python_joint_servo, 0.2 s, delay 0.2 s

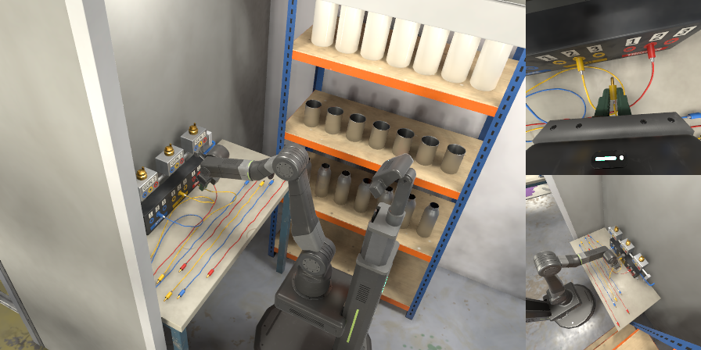R joints -2 27 81 -4 51 9, 623 -59 892, 37 -4 -93, -10 -100 1, 12. Torso joints 265. Base. Camera -249 1150 2256, 33 -68 -66, -88 -47 4
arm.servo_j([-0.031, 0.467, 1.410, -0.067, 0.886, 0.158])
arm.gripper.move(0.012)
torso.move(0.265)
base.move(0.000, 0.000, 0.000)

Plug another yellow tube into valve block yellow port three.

arm.servo_j([-0.046, 0.556, 1.336, -0.026, 0.860, 0.067])
arm.gripper.move(0.000)
